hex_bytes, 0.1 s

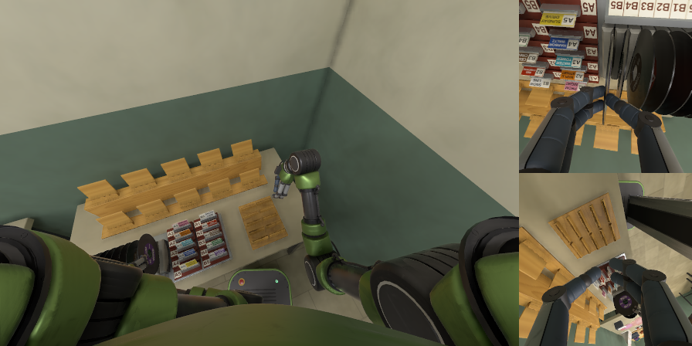R 72 651 339, -27 93 -26, 10 -24 -97, 12, tips 0 -15 145, 12 14 147, -12 14 147. L -471 762 92, -8 86 50, -95 8 -29, 0, tips 0 7 145, 12 -7 146, -12 -6 147. Base. Camera 974, 0 83 56, 100 0 0

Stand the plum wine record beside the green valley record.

800800800800800800E9480080080080080080080080080082D7FC855800800800FFF800800800800800800800800800800800800
